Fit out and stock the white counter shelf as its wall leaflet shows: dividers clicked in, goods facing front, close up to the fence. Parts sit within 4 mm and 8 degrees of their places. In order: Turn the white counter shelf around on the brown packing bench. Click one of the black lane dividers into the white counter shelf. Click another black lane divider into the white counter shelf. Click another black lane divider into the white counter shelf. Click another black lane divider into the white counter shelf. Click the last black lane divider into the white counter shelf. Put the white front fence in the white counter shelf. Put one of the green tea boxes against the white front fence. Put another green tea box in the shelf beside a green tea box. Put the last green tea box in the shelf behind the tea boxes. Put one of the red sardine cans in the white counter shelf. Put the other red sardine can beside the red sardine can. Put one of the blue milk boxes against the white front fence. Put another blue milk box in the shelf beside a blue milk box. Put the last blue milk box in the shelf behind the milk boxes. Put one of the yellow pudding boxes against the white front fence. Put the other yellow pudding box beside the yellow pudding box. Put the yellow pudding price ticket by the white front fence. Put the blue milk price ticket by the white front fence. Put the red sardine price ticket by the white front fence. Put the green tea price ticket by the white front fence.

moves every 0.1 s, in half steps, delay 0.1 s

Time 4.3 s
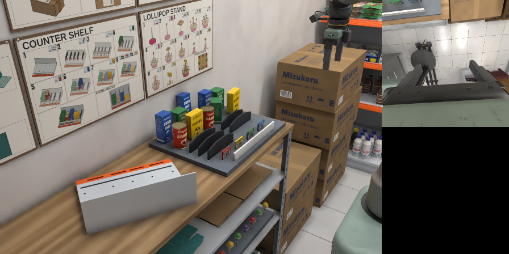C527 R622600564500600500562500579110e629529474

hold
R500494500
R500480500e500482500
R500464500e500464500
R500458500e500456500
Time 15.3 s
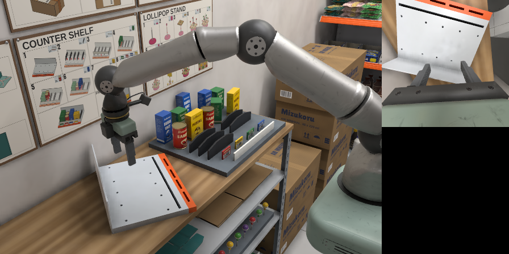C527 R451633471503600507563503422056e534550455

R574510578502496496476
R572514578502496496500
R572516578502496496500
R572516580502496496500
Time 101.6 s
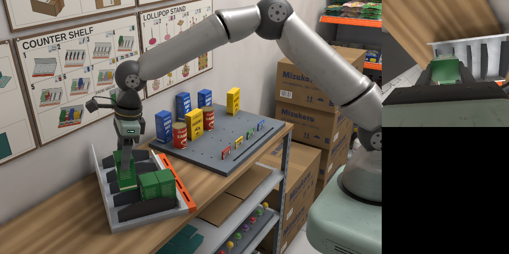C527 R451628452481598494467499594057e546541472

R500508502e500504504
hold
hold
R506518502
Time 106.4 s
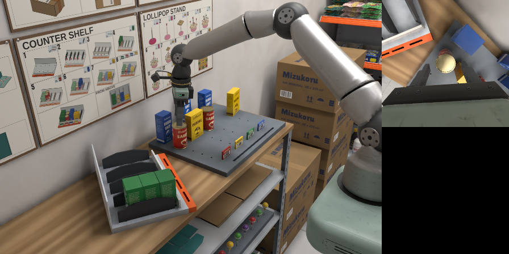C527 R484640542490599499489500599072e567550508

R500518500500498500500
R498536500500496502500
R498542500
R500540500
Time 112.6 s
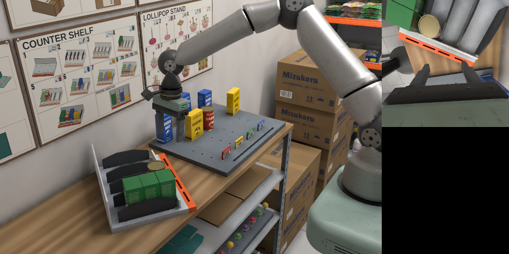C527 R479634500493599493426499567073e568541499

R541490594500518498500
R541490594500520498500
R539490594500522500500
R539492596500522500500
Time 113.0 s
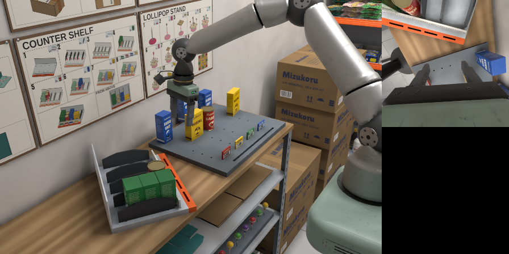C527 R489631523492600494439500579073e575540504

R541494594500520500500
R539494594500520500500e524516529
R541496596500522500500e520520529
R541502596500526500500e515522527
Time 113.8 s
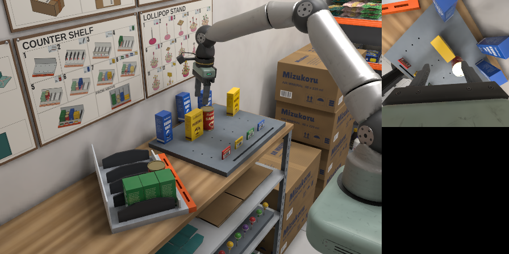C527 R506630565490599497472500596073e583549516

R520538545502532500500
R511540527502528500500
R503530512500522500500
R500514504
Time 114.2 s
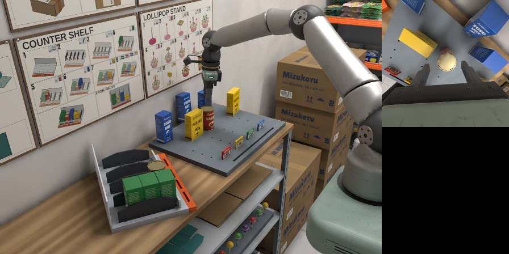C527 R511637576490599500494500600073e582554519

hold
hold
R500514500
R500530500500498500500
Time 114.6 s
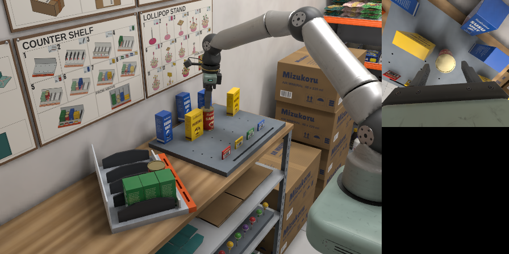C527 R511640577490599500501500600073e582555520

R500538500
R498536500
R498524498
R500512500
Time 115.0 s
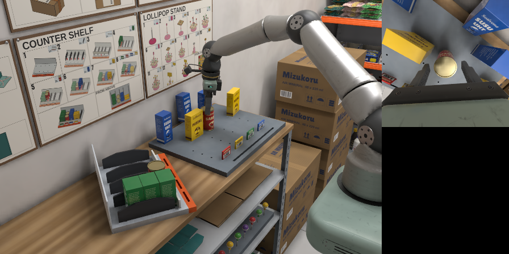C527 R511647577490599500501500600073e581558521

hold
hold
R500500500500500500471
hold
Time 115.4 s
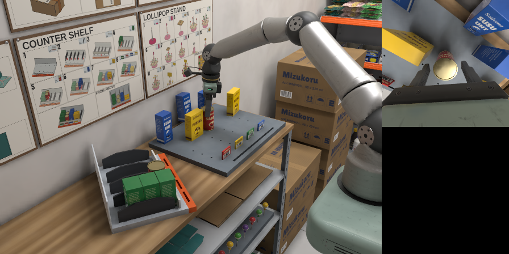C527 R511649577490599500500500600073e581558521

hold
hold
R500496500
R500476500500498500500
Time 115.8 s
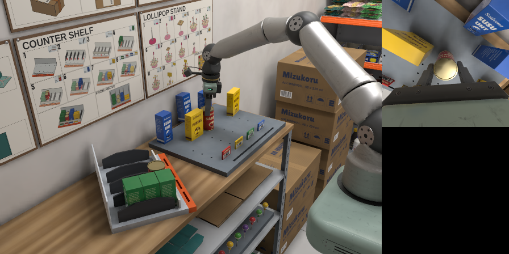C527 R511649577490599500501500600052e581558521

R500448500502494500500
R500418500502490500500
R500398498500486500500
R500390500498482500500
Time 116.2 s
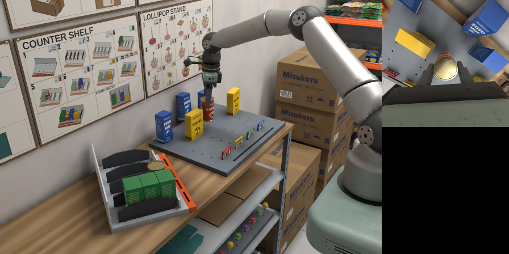C527 R511636577490599500495499600052e582554519

R498394498500482500500
R491406483500482500500e503478486
R480420463500480500500
R467448440500480500500
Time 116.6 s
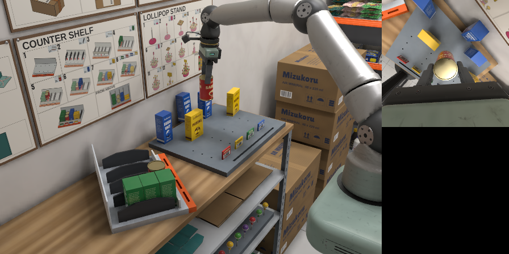C527 R510613574490599499481499598052e583548515

R454476417500482500500
R449492409500482500500
R447496407500482500500
R449500407498482500500
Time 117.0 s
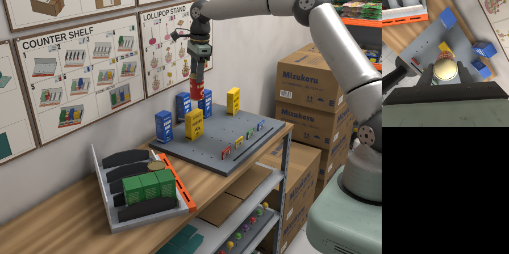C527 R501609559490599498468499595052e581542509

R449500405498482500500
R449498405500484500500
R449498405500484500500e477492477
R449498407500482500500e475498481
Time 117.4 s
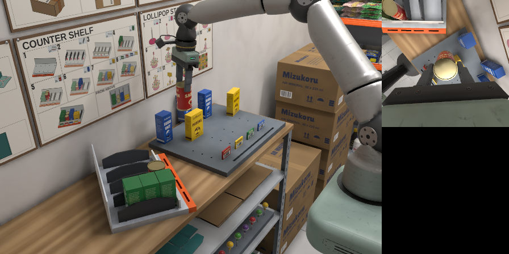C527 R488609535491599496454499589052e576538502

R449500407500482500500
R447498405500482500500
R447498405500482500500
R449500407498484500500
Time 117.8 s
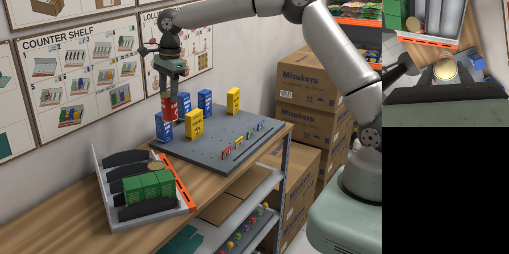C527 R477609514492600495442500582052e570537497

R449500407498484502500
R449498407500482502500
R449498407500482500500
R449500407500482500500
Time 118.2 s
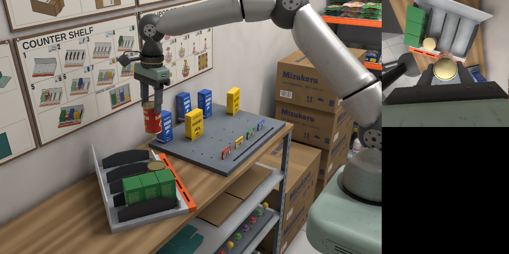C527 R467609496492599493433500575052e561539491

R449504409500482500500e451524471
R456522420500482500500e453530477
R465544436500482500500
R480572461500482500500
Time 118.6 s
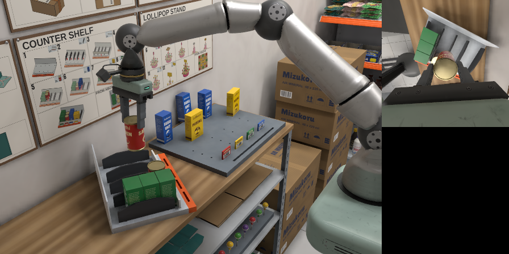C527 R455612475494599492423500563052e550544484

R491588483500482502500
R498578496500486502500
R500552500500492500500
R500524500500496500500
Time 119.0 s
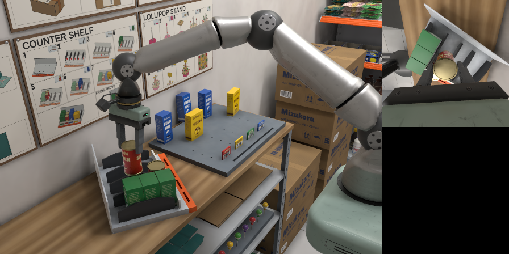C527 R453628471494599492416499554052e545550485

R502506500500498500500
hold
R500498500
R500502500
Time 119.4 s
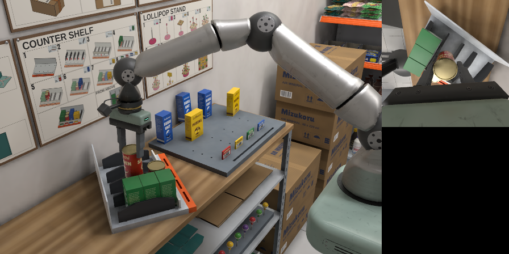C527 R453631471494599492415499553052e544552485

R506518502
R510536503
R512546505
R512548503
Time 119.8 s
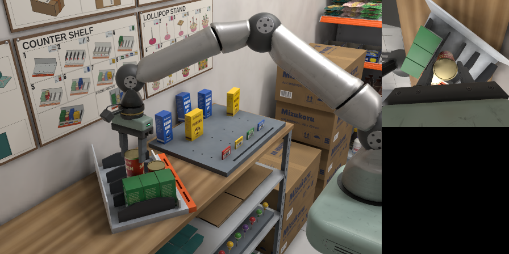C527 R455637471494599491415500553052e544552486

R510544503
R506540502
R504532502e495516510
R504526500e495514510
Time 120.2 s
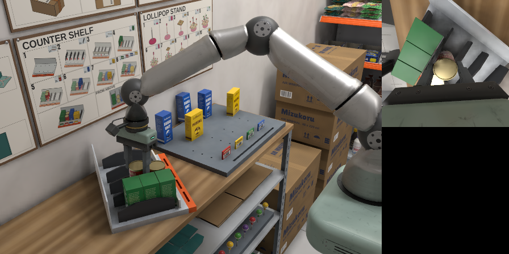C527 R456646472494599492415500553052e544555488

R502514500
hold
hold
R500502500500500500510
R500502500500500500506
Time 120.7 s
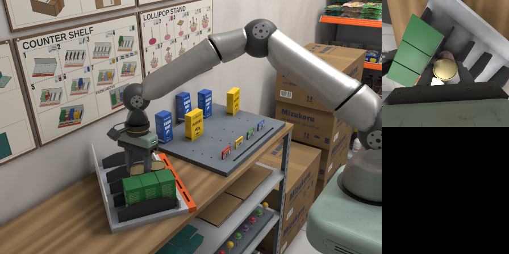C527 R457649472494599492415500553052e543557489

hold
hold
R500486500
R500464500
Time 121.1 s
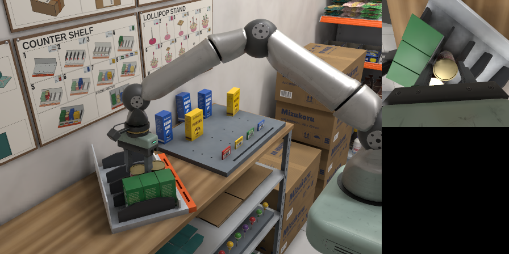C527 R457649472494599492415500553058e543557489

R502448502498508500500
R504444508496520502500
R511448523494530504500
R520454539494534506500
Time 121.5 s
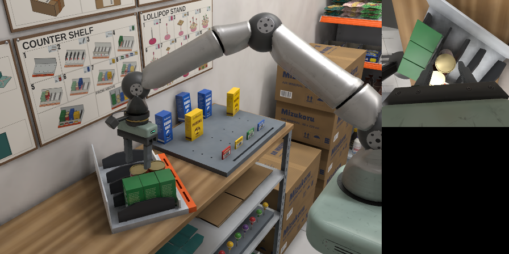C527 R457639473493599491419500559058e546552489

R531464558494536506512
R540472576494536508500
R547482589494534508500
R551490595496530506500
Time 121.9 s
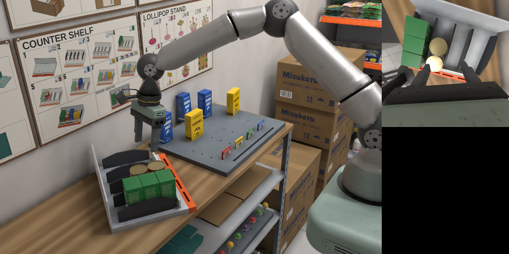C527 R463631485485598489438500578070e557543493

R549496597496528506500e558486535
R549498599496532506500
R547500601496534508500
R541500600498534508500
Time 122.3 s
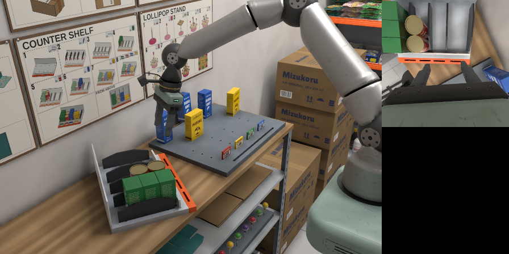C527 R475630507478597490458500591070e571539500

R537500604498536508500
R530500608498536508500
R524500609497536510500
R522502611499536510500
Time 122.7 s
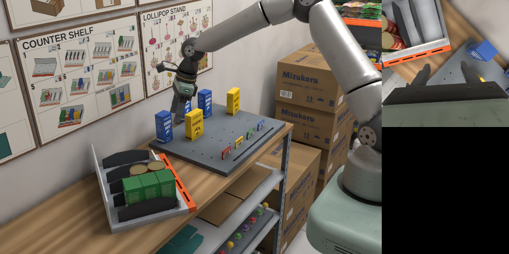C527 R483629530469595495484500599070e579538504

R516500611502538508500
R510500613502538508500
R504502612502534508500
R502502614502530508500
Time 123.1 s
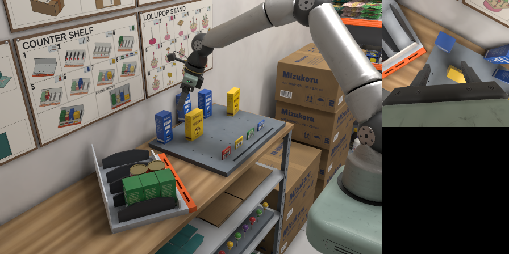C527 R486630554463593504513501599070e581542510

R498500612502528508500e490548536
R498502612504526506500
R498504610504526506500
R496506606504530508500
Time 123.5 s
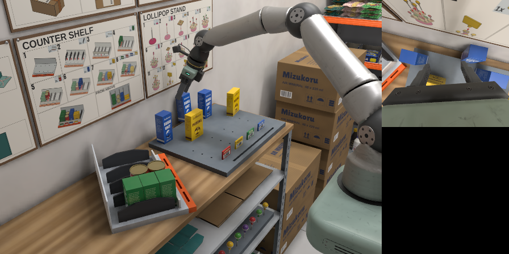C527 R486630577460591512532501595070e578553517

R499510592506532508500
R499514566506532506500
R498510536504524504500
R499504514
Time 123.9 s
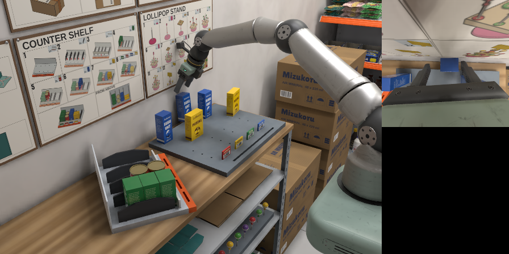C527 R486632599460588525555501583070e572564521

R500500504502502502500
hold
hold
R500516500
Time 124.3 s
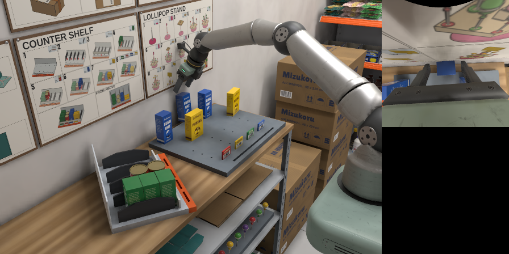C527 R486633601460587528559501581070e571565521

R500534498502500500500
R500542498
R500538500
R500528500
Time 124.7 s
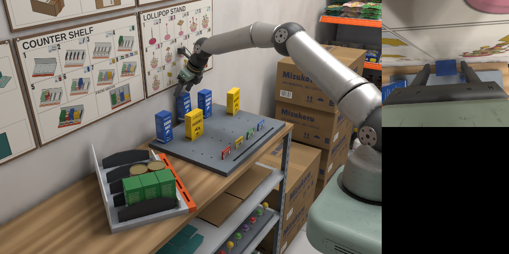C527 R486639601460587529559501581070e571566521

R500516500
hold
hold
R500500500500500500472
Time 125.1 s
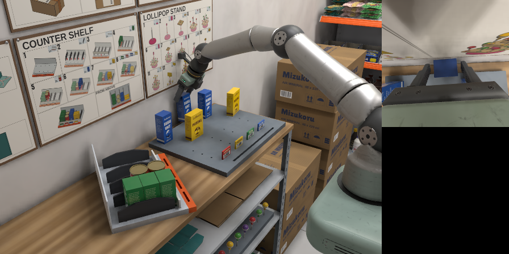C527 R486643601460587529559501581070e571568522

hold
hold
hold
R500496500
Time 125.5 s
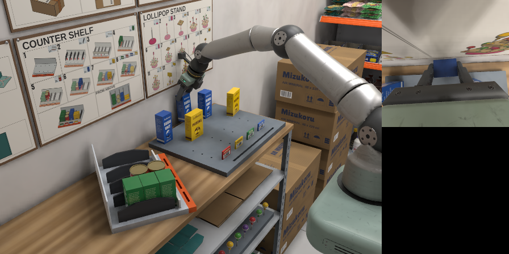C527 R486643601460587529559501581050e571568522

R500474498
R498446498
R499420490
R495404480
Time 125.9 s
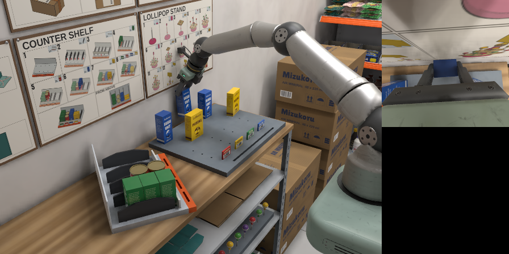C527 R486635601460587529559501581050e571565521

R492400464
R487396447504496502500
R488424431502484500500
R480444421500472502500
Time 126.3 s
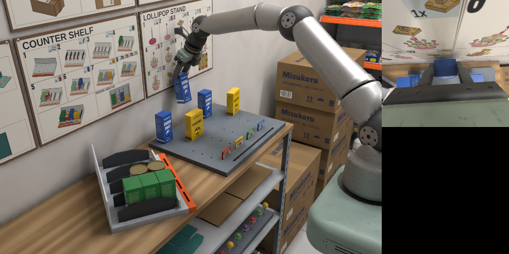C527 R484616593459587529558500581050e573553514

R481456409500466502500e535456480
R477468401502466502500
R477480397502468502500
R476488393500470502500
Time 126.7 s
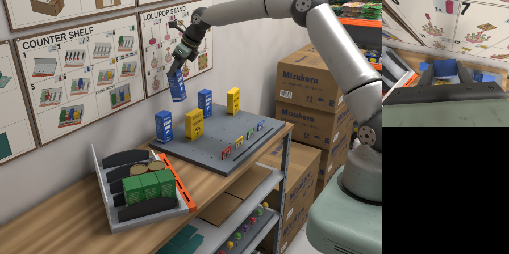C527 R479606571452586519535499594050e579542508

R478496393498472502500
R478500395500472502500
R478504393500474502500
R478506393500476502500
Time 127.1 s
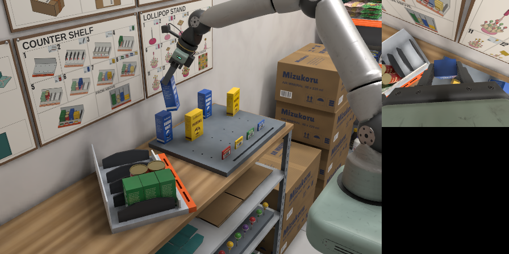C527 R474605547447585508514499599050e583535503

R478508395500478502500
R480510395500480502500
R480514395498478502500
R479516397500476502500e494500496
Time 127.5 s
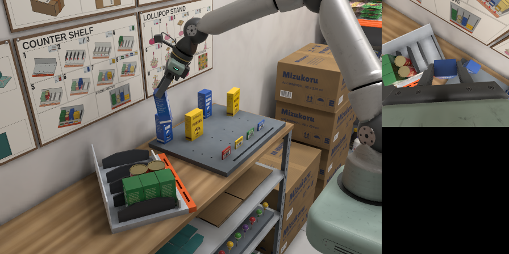C527 R469608523446584499498500600050e583531498

R479524397500472502500e490506503
R481530399498470502500
R483538411498468502500
R486544429500470502500
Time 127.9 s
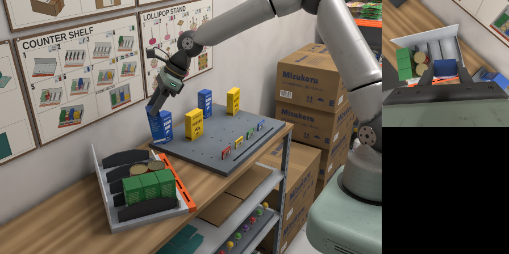C527 R465613503446583489479500598050e581531498

R492546454500482502500
R497542476
R501526490
R500508498
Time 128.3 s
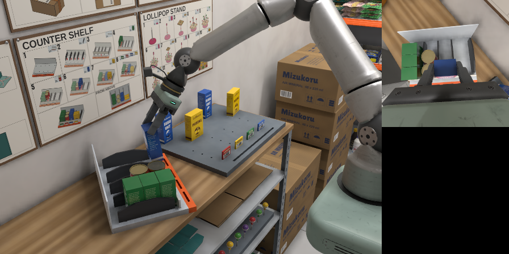C527 R463624492447582481465500594050e577536501

hold
hold
R500492500497500512500
R502490500497500524500
R506508502497500518500
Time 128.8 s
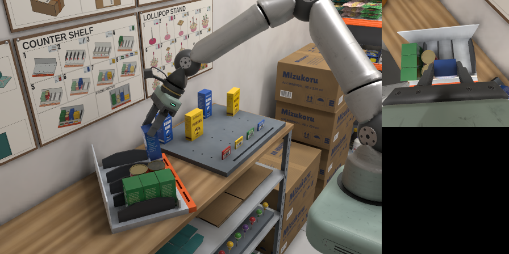C527 R463623491444580480465499594050e577537502

R504532502
R500546500
R502548500
R504546500
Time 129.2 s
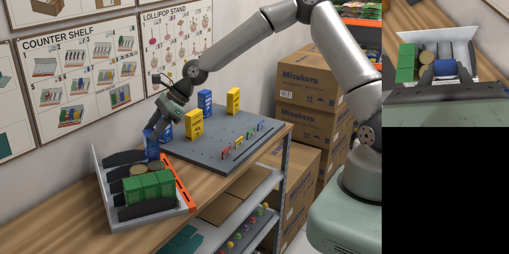C527 R464629492438575479465497594050e579540506

R504542500
R504534500
R504524500
R502512500
